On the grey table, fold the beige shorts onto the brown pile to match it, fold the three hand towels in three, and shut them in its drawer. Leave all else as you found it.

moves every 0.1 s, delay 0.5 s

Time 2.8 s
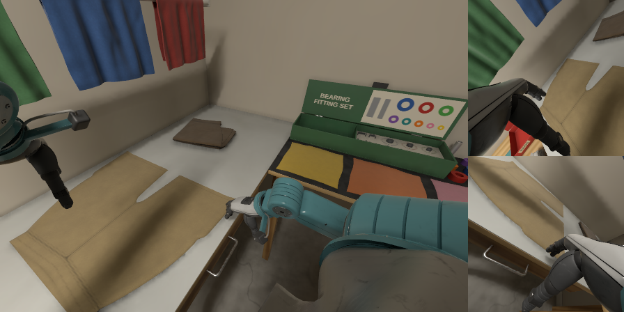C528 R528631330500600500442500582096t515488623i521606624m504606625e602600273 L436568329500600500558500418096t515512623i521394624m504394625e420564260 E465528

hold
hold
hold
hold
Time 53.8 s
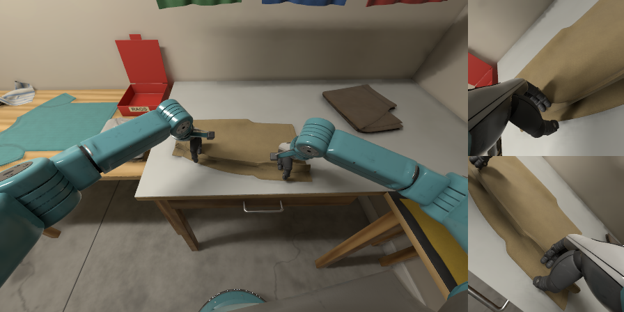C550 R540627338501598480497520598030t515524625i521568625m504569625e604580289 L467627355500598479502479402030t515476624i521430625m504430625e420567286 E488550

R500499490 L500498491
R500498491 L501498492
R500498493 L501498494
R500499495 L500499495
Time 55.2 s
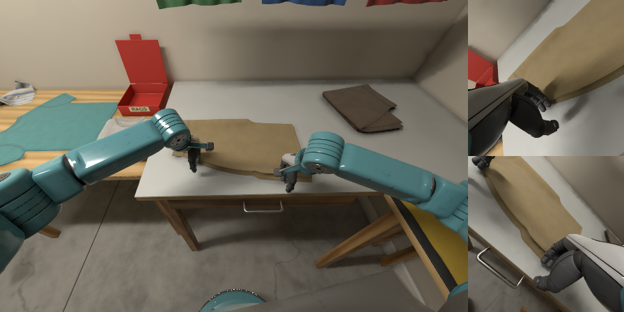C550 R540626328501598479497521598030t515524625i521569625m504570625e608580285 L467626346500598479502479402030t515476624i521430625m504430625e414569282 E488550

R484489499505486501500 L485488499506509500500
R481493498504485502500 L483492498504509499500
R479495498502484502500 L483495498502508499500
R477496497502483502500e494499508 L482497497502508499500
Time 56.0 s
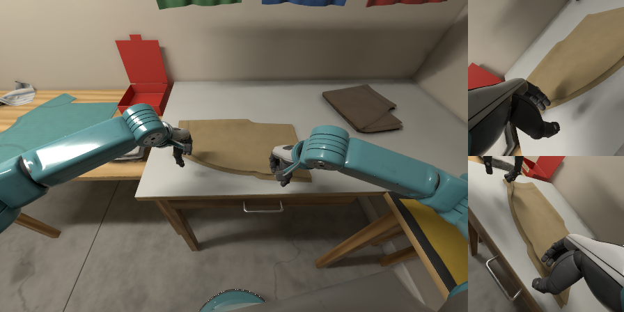C550 R531616329502600491468509594038t515520625i521573625m504573625e606578288 L458616346499600491483491402038t515479624i521426625m504426625e399565276 E488550

R469498493502484503500 L479498494502508499500
R467498492502484502500 L478498493502507499500
R465498490502484502500 L478498492502507499500
R464498489501484502500 L477498492502507499500
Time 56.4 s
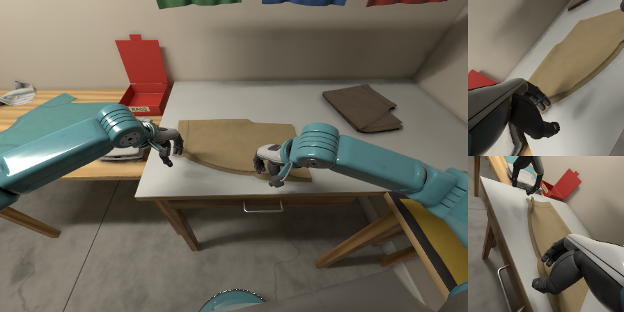C550 R520615327501600494446506584038t515520625i521573625m504574625e602579292 L450615344500600495472495404038t515479624i521426625m504426625e392564270 E488550

R462498488501483502500 L476499491501508499500
R460499488502483503500 L475499490501508498500e485492482
R459499487502484503500 L474499490502507498500e485492481
R457498486501484502500 L474499490502507499500
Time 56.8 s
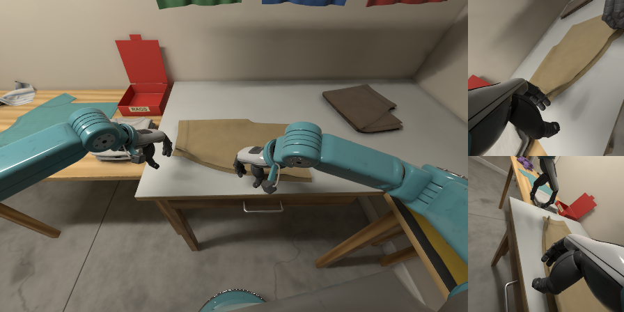C550 R504614324499600497425501566038t515520625i521573625m504574625e593582296 L440614341500600499460499408038t515479624i521426625m504426625e384562263 E488550

R455499484501484502500 L474500489502508499500
R453499483502483502500 L473500488502508499500
R452499482502484502500e460497507 L472500488502507499500
R454500482501485502500 L473499488502507499500
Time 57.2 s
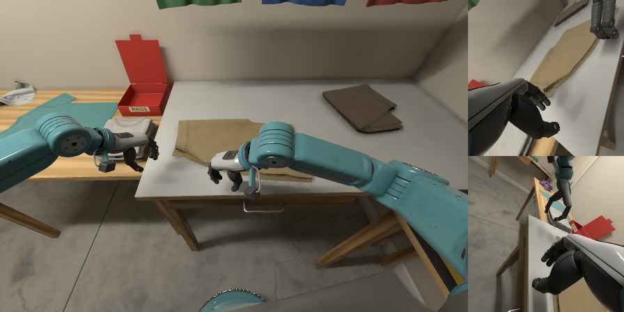C550 R487613318496600499411497545038t515520625i521573625m504574625e580584301 L429613337503600501450502413038t515479624i521426625m504426625e378559255 E488550

R458500484501486502500 L476500489502506499500
R463500486501489502500 L479500491501505500500
R469499488501491502500 L482500492501505500500
R476500490501493502500 L487500493
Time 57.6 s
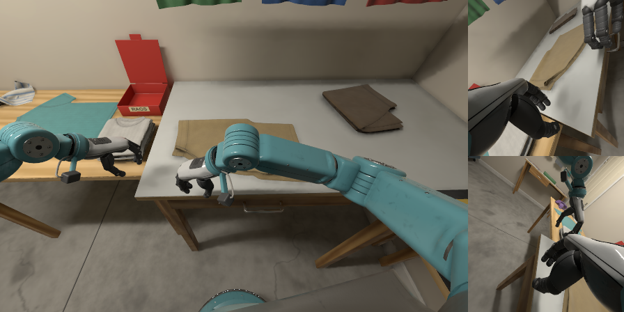C550 R470613312495600500403495524038t515520625i521573625m504574625e563584305 L419613333504600504442506419038t515479624i521426625m504426625e373558246 E488550

R483500493501495501500 L491500495500502500500
R491500496500497501500 L495500498
hold
R500500500 L500500500
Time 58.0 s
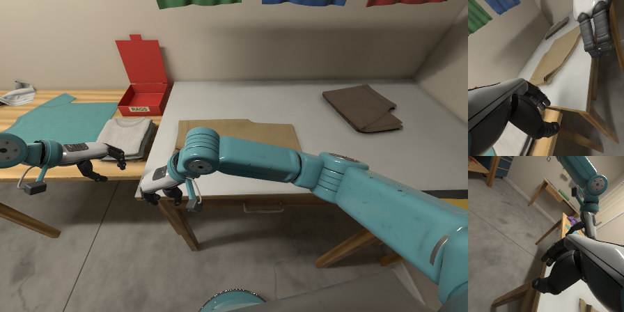C550 R452613305493600500400493506038t515520625i521573625m504574625e548583305 L409613328505600506435508425038t515479624i521426625m504426625e371557240 E488550

hold
B501500499
B508502492
B520505479
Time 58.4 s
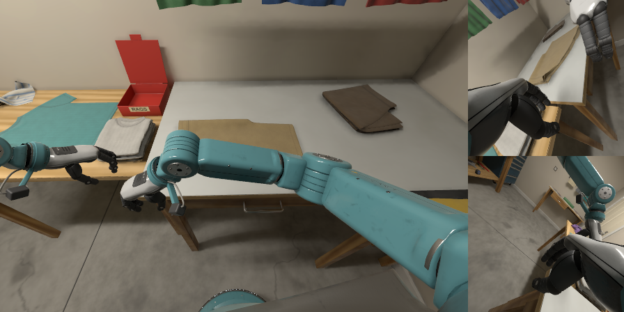C550 R446613302491600500400491499038t515520625i521573625m504574625e544582305 L406613327506600506433508426038t515479624i521426625m504426625e371557239 E488550

B533508465
B544511454
B552512446
B556513441
B556513441
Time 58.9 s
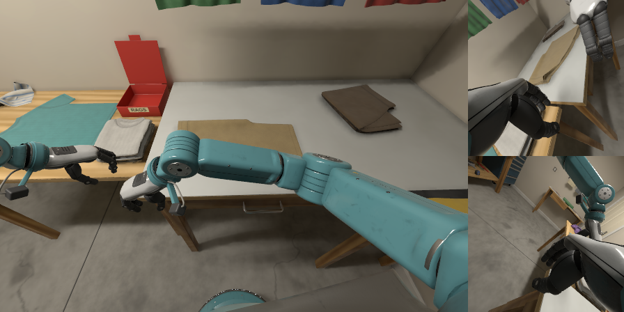C550 R446613303491600500400491499038t515520625i521573625m504574625e544582307 L406612327505600507433509426038t515479624i521426625m504426625e370557243 E488550

B552512445
B545510453
B535508463
B522505476
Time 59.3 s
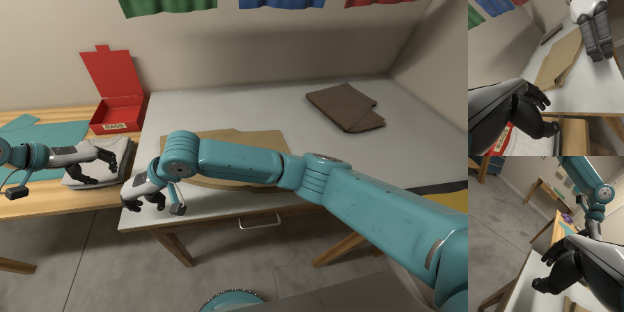C550 R446613303491600500400491499038t515520625i521573625m504574625e544582305 L406613327506600506433508426038t515479624i521426625m504426625e371557239 E488550

hold
hold
hold
hold
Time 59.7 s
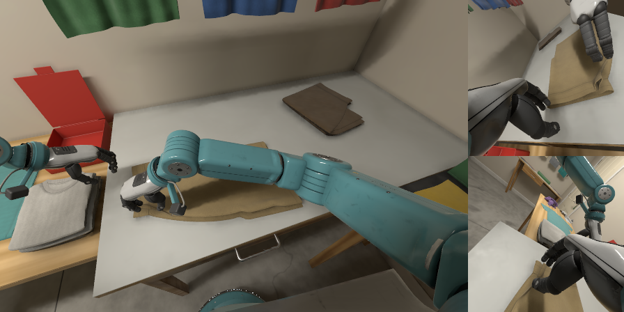C550 R446613302491600499400491499038t515520625i521573625m504574625e544582304 L406613326506600506433508426038t515479624i521426625m504426625e371557238 E488550

hold
hold
hold
hold
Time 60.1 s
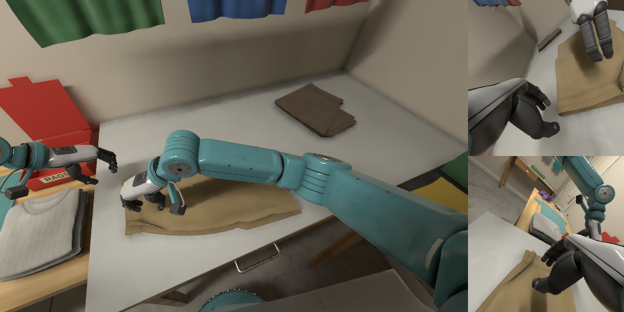C550 R446613303491600500400491499038t515520625i521573625m504574625e544582305 L406613327505600506433508426038t515479624i521426625m504426625e370557239 E488550

hold
R496501503
R493502506500499499500 L501500501500501500500
R489504508500498499500 L502501501500502500500
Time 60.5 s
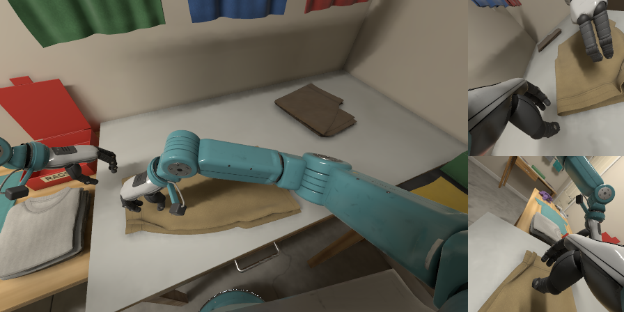C550 R446613303491600500400491499038t515520625i521573625m504574625e544582305 L406613327506600506433508426038t515479624i521426625m504426625e371557239 E488550

R487505509500497499500 L503501502499502501500
R486507509500497499500 L504502502499502501500
R486508509500497499500e486490501 L505503503499503500500
R487509507501497499500e487486504 L505505503499503500500
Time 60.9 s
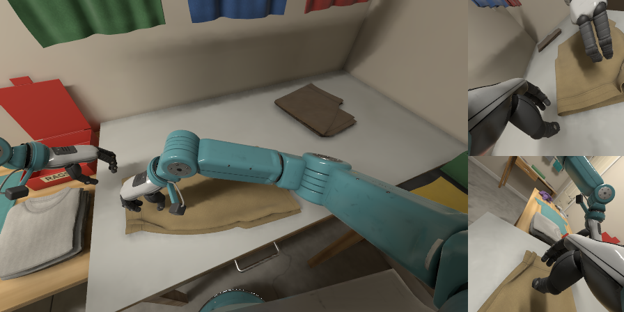C550 R445613303491600500400491499038t515520625i521573625m504574625e542582305 L406613327506600506433508426038t515479624i521426625m504426625e371557239 E488550

R489510504501496499500e488486504 L505506504499503501500
R491511502500496498500e488490501 L505506504500503501500
R492511500500497498500e489493499 L506506504500503501500
R494513497500497498500e491494499 L507508505499503501500
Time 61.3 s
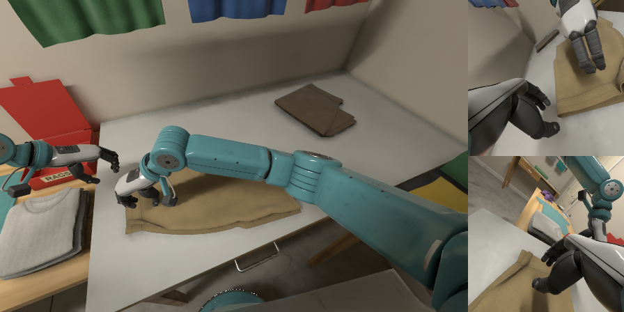C550 R439616307494600499400493495038t515520625i521573625m504574625e536579304 L407613327505600505430507429038t515479624i521426625m504426625e372558241 E488550

R497513495501496498500e493493500 L508509506498504502500
R500513492501496498500e496493502 L507509505498504502500
R502510488500496498500e499493503 L506509504499504502500
R505506484e503497503 L505507503499503501500
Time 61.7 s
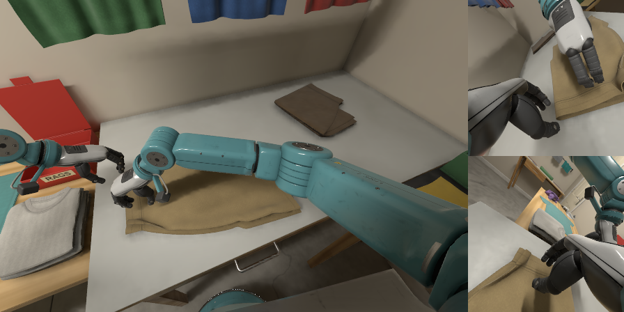C550 R434621309497600499401496489038t515520625i521573625m504574625e531574305 L410616329504600504427506432038t515479624i521426625m504426625e373559244 E488550

R507503482 L503505502499502501500
R508502481 L503503501
R507501482 L502503501500501501500
R504500487 L502503501500501501500
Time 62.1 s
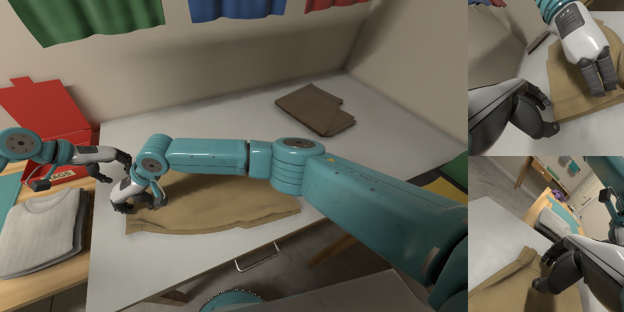C550 R434626306499600500401499484038t515520625i521573625m504574625e528571306 L413620331502600501423502436038t515479624i521426625m504426625e376561249 E488550

R501499493 L502503500
R497495497 L501503500500501500500
R493492500 L501503500
R491491502 L501503501
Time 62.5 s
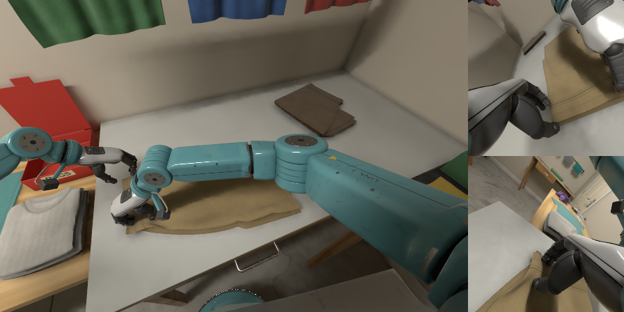C550 R437627298500600500402500482038t515520625i521573625m504574625e532572307 L414622332501600500421501438038t515479624i521426625m504426625e377562251 E488550

R491490502
R493492502 L500502500
R494495502
R496497501
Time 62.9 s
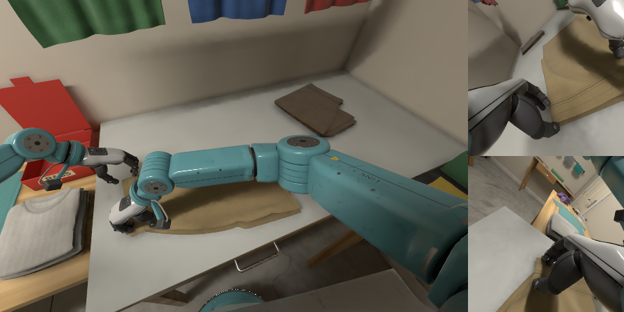C550 R436626296500600500402500482038t515520625i521573625m504574625e531572306 L414624332500600500420500440038t515479624i521426625m504426625e378563252 E488550

hold
hold
hold
hold
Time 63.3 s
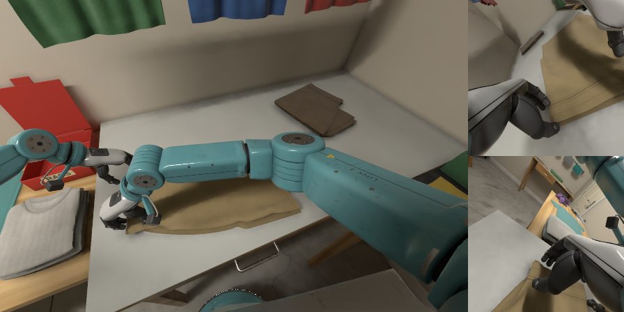C550 R433622296500600500402500482038t515520625i521573625m504574625e528570306 L415624332500600500420500440038t515479624i521426625m504426625e378563252 E488550

hold
L501500499
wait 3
R499505499 L500503500
R498509499 L500506500
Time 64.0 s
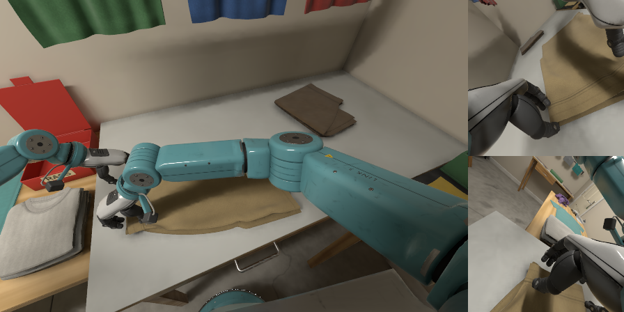C550 R432622296500600500402500482038t515520625i521573625m504574625e527569306 L415624332500600500420500440038t515479624i521426625m504426625e378563252 E488550

R497510500 L501508500
R497510500 L500507499
R498510499 L500507499
R498510500 L500507500
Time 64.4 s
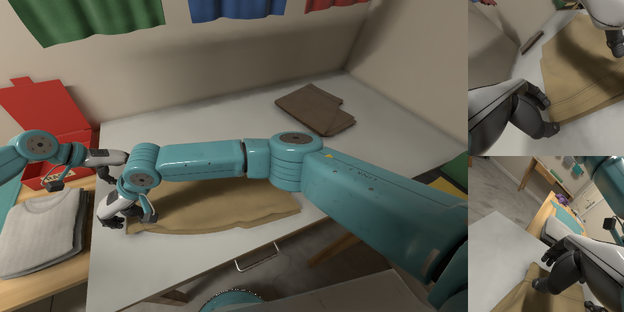C550 R432623296500600500402500482038t515520625i521573625m504574625e527570306 L415625332500600500420500440038t515479624i521426625m504426625e378563252 E488550

R497510500 L501508500
R497509500 L500508499m500500501
R498506500 Li500500501
hold
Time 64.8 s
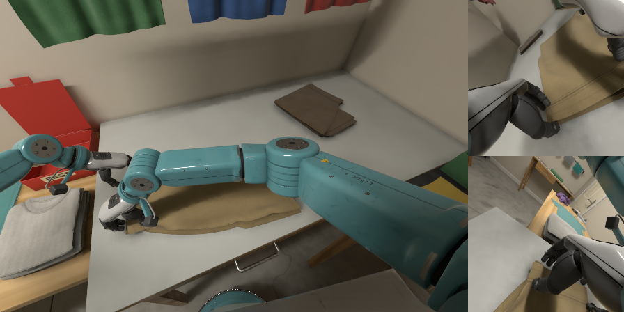C550 R431627296500600500402500482038t515520625i521573625m504574625e526572304 L415628332500600500420500440038t515479624i521426625m504426625e378565252 E488550

Rt501503500
hold
Rt501504499 L499506499i501499500
hold
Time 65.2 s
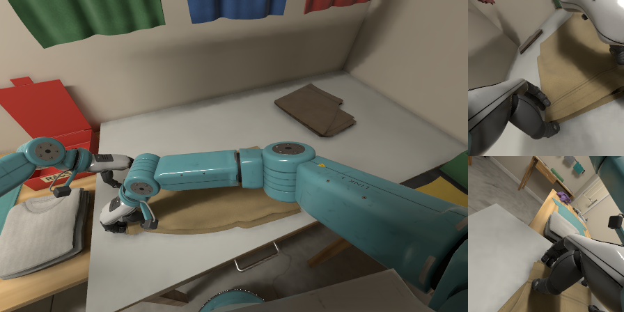C550 R430629296500600500402500482040t515518625i521573625m504574625e524573303 L415629332500600501420501439037t515479624i521427625m504427625e378566252 E488550

Rt501502500i500498500m500498500 Lt500498500i500503500m500503500
R500505501t500501500i500496500m500495500 Lt500496500i500504500m500505500
Rt500500501 L500505499i500504500m500505500
Ri500496500m500495500 Lt500496500i500505500m500505500
Ri500496500m500495500 Lt500497500i500505500m500505500
Ri500496500m500495500 Lt500497500i500505500m500505500
Ri500496500m500495500 Lt500497501i500506500m500506500
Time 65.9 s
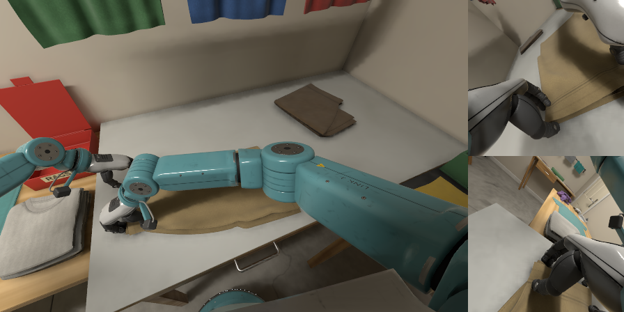C550 R430629296500600500402500482039t515518624i521572625m504573625e524573303 L415629332501600501420501439036t515479624i521428625m504428625e378566252 E488550

Ri500496500m500495500 Lt500497501i500506500m500506500
Ri500496500m500495500 Lt500496500i500506499m500506499
Ri500496500m500495500 Lt500494499i500501499m500506499
Ri500496500m500494500 Lt500494500m500506500
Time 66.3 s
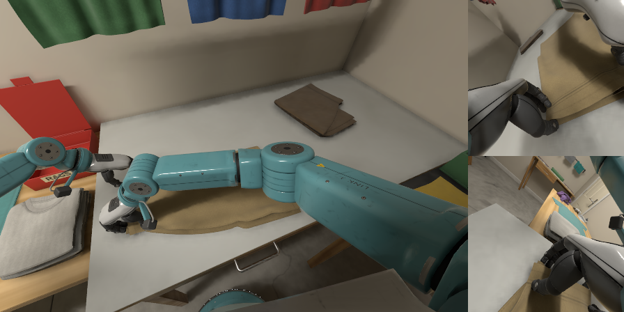C550 R430629296500600500402500482034t515517625i521567625m504567625e524573303 L416629332501600501420502439027t515474624i521431626m504433626e379566252 E488550

Ri500496500m500494499 Lm500505500
Ri500495500m500494499 Lt500496500i500498500m500506499
Ri500495500m500494499 Lt500494500m500507499
Ri500495500m500495500 Lm500502499
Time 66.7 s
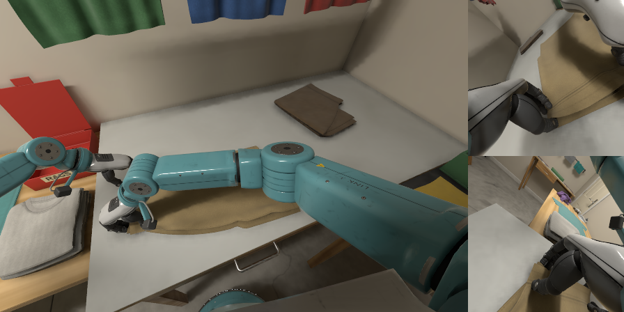C550 R430629296500600500402500482029t515517625i521563625m504561626e524573303 L416629332501600501420501439019t515471625i521436625m504439626e379566252 E488550

Ri500495500m500495500 Lt500494500i500497501
Ri500495500m500494500 Lt500494499
Ri500494499m500494499 Lt500493500
Ri500494499m500494499 Lt499493500
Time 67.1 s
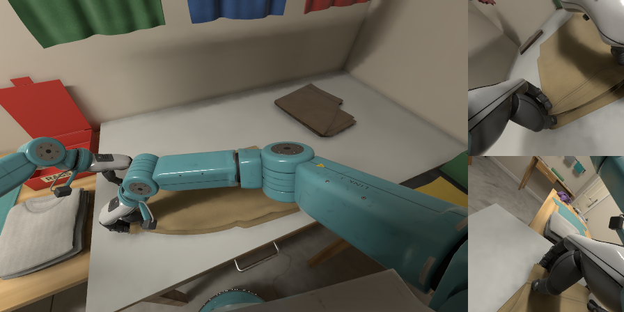C550 R430629296500600500402500482024t515517625i521557625m504555625e524573303 L416629332501600501420501439011t516465625i522435624m504443626e379566252 E488550

Rt501513498i500495498m500496498
Rt502527494i499488495m500493496 Lt500492497i499502500m501503499
Rt504539488i498481490m501489493 Lt502479491i499512497m501509497
Rt504538487i498482490m501489494 Lt504468484i499520493m501513494
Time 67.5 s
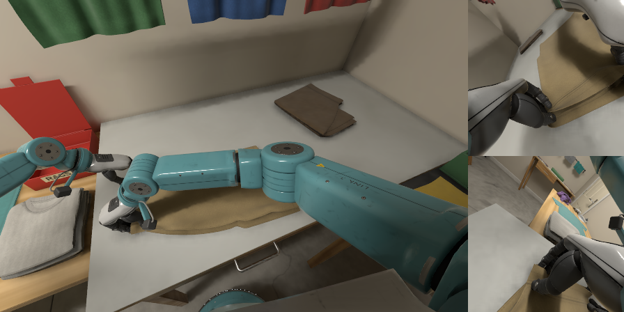C550 R430629296500600500402500482019t515517625i521551626m504551626e524573303 L415629332501600501420501439006t516460625i522434625m503443626e379566252 E488550

Ri498485491m502489494 Lt504467482i499522492m501515493
Rt504534487i498484491
Rt504534486i498483490 Lm501513494
Rt504535486m502489494
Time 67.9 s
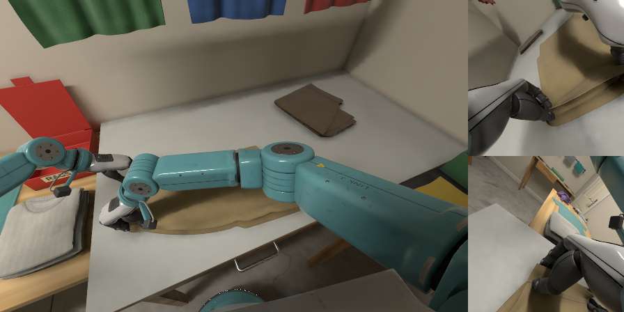C550 R430629296500600500402500482002t515527623i521542622m504546624e524573303 L415629332501600501420501439000t515454624i521435625m504443626e378566252 E488550

R501505501
hold
L500505499
hold
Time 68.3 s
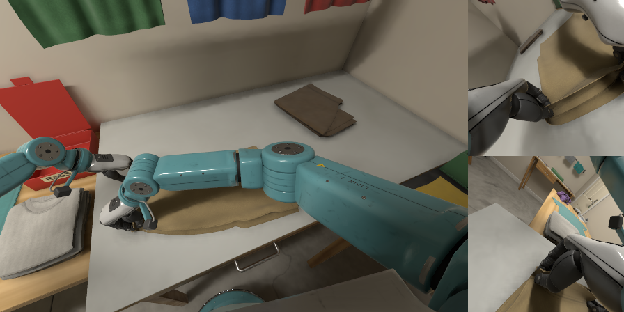C550 R430629296500600500402500482001t515528624i520542622m503546624e524573303 L415629332501600501420501439000t516451623i522436625m505445625e378566252 E488550

hold
R501506501
L500505499
hold
R502505501 L501505500
hold
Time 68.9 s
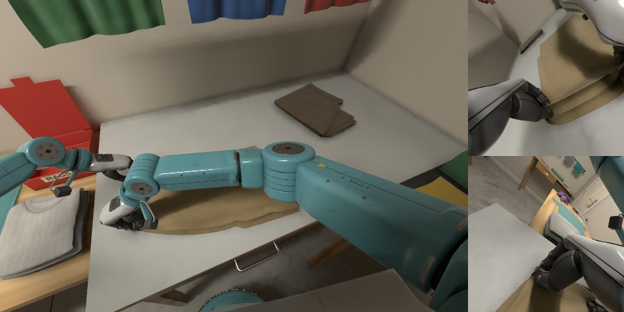C550 R430629296500600500402500482001t515529624i520542622m504546625e524573303 L415629332500600501421501439000t516451623i522437625m505445625e379566252 E488550

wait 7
R502502502 L501502500
R503498502 L502498500
R503493502500500501500 L502493500
R504489502500500502500 L503488501
R504485501500500503500t504535485 L503485501
R503484501e507492508 L503484501
